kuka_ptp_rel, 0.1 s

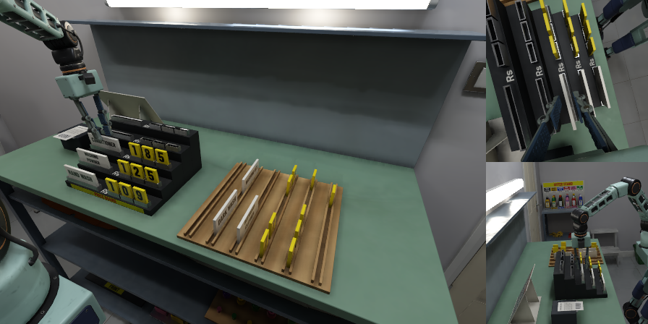R joints -47 39 -15 76 2 72 124, 489 309 161, 0 -17 -99, -100 0 0, 30. Torso joints 372. Base. Camera -7 -391 505, 78 32 -53, 39 -92 1

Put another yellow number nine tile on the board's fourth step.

PTP_REL {A1 1.06, A2 -2.64, A3 0.03, A4 3.45, A5 -1.07, A6 -1.51, A7 -3.82}
